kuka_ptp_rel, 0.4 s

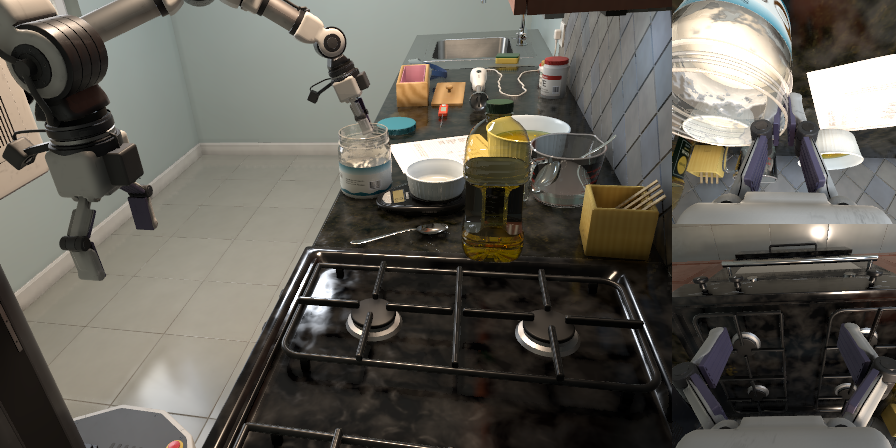R joints 146 0 98 0 -47 0, 564 -247 268, 0 0 -100, 0 100 0, 96. L joints 118 31 61 -7 -35 -25, 702 538 141, 34 0 -94, 0 100 0, 5. Torso joints 782. Camera 945 -687 567, -24 84 -48, 97 22 -9

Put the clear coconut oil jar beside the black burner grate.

L: PTP_REL {A1 0.24, A2 -0.05, A3 0.03, A4 -0.18, A5 -0.18, A6 0.20}
L: GRIP(0.0)
